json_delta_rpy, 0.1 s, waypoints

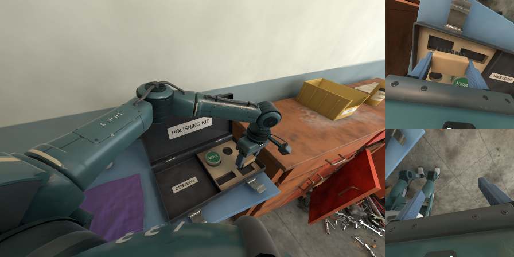R 334 -320 292, 0 -1 -100, 26 -97 0, 110. L 475 -53 100, 0 0 -100, -78 63 0, 64. Base. Head 20 41. Camera 108 29 535, 71 26 -66, 35 -94 0

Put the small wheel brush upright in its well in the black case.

{"right": {"position": {"x": 0.6, "y": 0.2, "z": -0.1}, "rotation": {"roll": 0.3, "pitch": -0.3, "yaw": 0.1}}, "left": {"position": {"x": 12.9, "y": -20.9, "z": -28.0}, "rotation": {"roll": -0.3, "pitch": -0.6, "yaw": -3.5}, "grip": 0.53}, "base": {"forward": -0.1, "left": -0.5, "turn_left": 0.0}, "head": {"pan": -0.1, "tilt": 0.0}}
